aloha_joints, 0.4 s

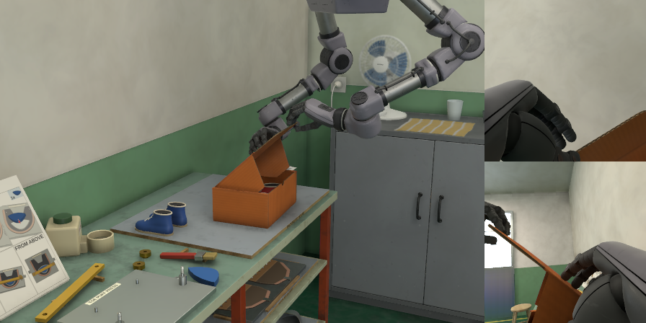R joints -27 9 85 115 -67 -85, 198 -65 184, 4 88 -47, 74 29 60, 80, tips 15 0 124, 25 95 126, 5 94 125, -15 90 122, -37 90 109. L joints -55 13 120 128 -44 -124, 166 78 300, 54 -59 -60, -47 38 -80, 10, tips 15 -34 124, 22 -60 126, 5 -60 125, -12 -60 121, -31 -61 109. Torso joints 758. Base. Camera 720 1814 686, -21 -94 -26, -97 22 -1
[-0.955, 0.224, 2.088, 2.232, -0.768, -2.168, 0.11, 0.015, -0.034, 0.124, 0.022, -0.060, 0.126, 0.005, -0.060, 0.125, -0.012, -0.060, 0.121, -0.031, -0.061, 0.109, -0.478, 0.164, 1.481, 2.004, -1.161, -1.488, 0.83, 0.015, 0.000, 0.124, 0.025, 0.095, 0.126, 0.005, 0.094, 0.125, -0.015, 0.090, 0.122, -0.037, 0.090, 0.109, 0.758, 0.000, 0.000, 0.000]

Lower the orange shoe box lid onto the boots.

[-0.985, 0.154, 2.118, 2.209, -0.758, -2.201, 0.11, 0.015, -0.034, 0.124, 0.022, -0.060, 0.126, 0.005, -0.060, 0.125, -0.012, -0.060, 0.121, -0.031, -0.061, 0.109, -0.479, 0.164, 1.483, 2.003, -1.160, -1.487, 0.84, 0.015, -0.002, 0.124, 0.025, 0.093, 0.126, 0.005, 0.095, 0.125, -0.014, 0.090, 0.122, -0.037, 0.090, 0.109, 0.758, 0.000, 0.000, 0.000]
